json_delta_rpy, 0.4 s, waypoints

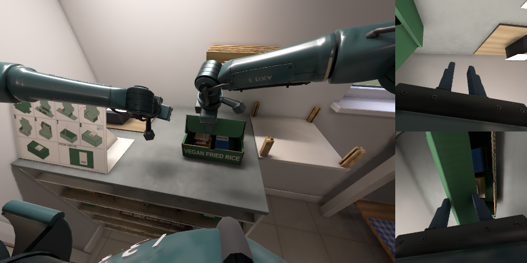R 519 52 157, 43 0 -91, -91 -1 -43, 44. L 531 252 163, 75 18 -64, -5 97 22, 26. Base. Head 12 40. Camera 112 17 450, 75 16 -64, 20 -98 0

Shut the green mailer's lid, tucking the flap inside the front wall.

{"right": {"position": {"x": -18.0, "y": -1.7, "z": -34.0}, "rotation": {"roll": 0.1, "pitch": -15.2, "yaw": 0.0}}, "left": {"position": {"x": 50.4, "y": 102.3, "z": 0.0}, "rotation": {"roll": 17.5, "pitch": 16.0, "yaw": 9.6}}, "base": {"forward": 0.1, "left": 0.0, "turn_left": 0.0}, "head": {"pan": -0.2, "tilt": 0.0}}
